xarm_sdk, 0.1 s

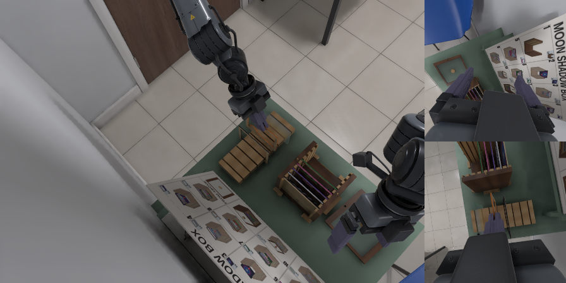R 369 16 159, 0 49 -87, 100 1 0, 2. L 476 362 351, 44 12 -89, 78 -55 31, 94. Base. Camera 668 272 1039, -18 -33 -93, -73 68 -10
right.set_servo_cartesian([369.3, 16.2, 159.3, 179.9, -29.5, 90.4])
right.set_gripper_position(18)
left.set_servo_cartesian([476.0, 362.3, 350.6, 160.9, -19.5, 61.2])
left.set_gripper_position(850)
base.move(0.0, 0.0, 0.0)

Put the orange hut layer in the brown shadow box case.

right.set_servo_cartesian([367.6, 27.1, 207.3, 180.1, -29.5, 90.3])
right.set_gripper_position(0)
left.set_servo_cartesian([476.2, 362.4, 350.6, 160.9, -19.6, 61.3])
base.move(0.0, 0.1, 0.0)
